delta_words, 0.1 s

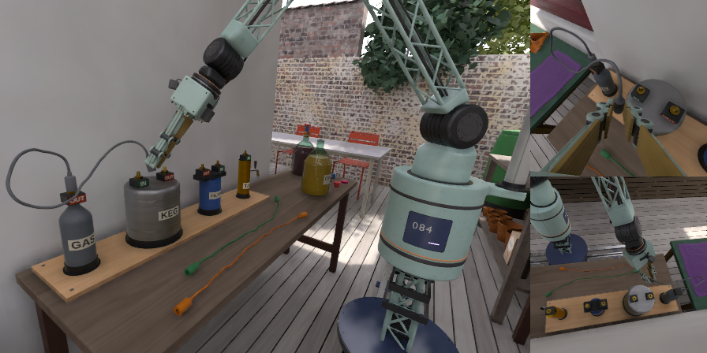R -299 182 743, -52 84 -18, 2 22 98, 21. Base. Camera 1208, 2 27 96, 100 -7 0

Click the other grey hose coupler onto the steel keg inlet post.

R left 23 up 9 away 12 tipaway 5 cw 12 tipleft 6 close 21 B500500500
